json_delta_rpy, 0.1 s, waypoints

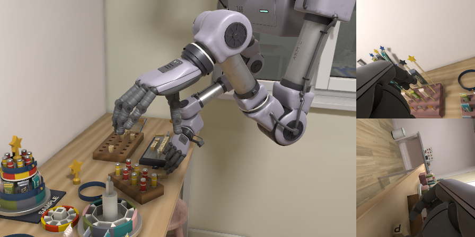R 232 -212 36, 65 5 -76, 22 94 25, 13, tips 15 27 124, 22 66 126, 5 43 74, -11 40 66, -27 38 59. L 439 260 394, 17 0 -99, -99 0 -17, 96, tips 15 12 123, 26 -105 124, 5 -106 125, -16 -106 122, -40 -102 103. Base. Camera 604 833 620, -34 -88 -33, -94 35 5

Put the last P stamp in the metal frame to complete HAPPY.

{"right": {"position": {"x": 4.6, "y": 0.8, "z": -17.6}, "rotation": {"roll": 0.0, "pitch": 0.1, "yaw": -0.7}, "thumb": {"thumb_x": -0.1, "thumb_y": 0.0, "thumb_z": 0.0}, "index": {"index_x": -0.4, "index_y": 0.0, "index_z": 0.0}, "middle": {"middle_x": 0.0, "middle_y": 0.2, "middle_z": -0.4}, "ring": {"ring_x": -0.2, "ring_y": 0.0, "ring_z": 0.1}, "little": {"little_x": -0.4, "little_y": 0.4, "little_z": 0.3}}, "left": {"position": {"x": 0.1, "y": -0.1, "z": 0.1}, "rotation": {"roll": 0.0, "pitch": 0.5, "yaw": 0.0}}, "base": {"forward": 0.3, "left": 0.5, "turn_left": 0.0}}
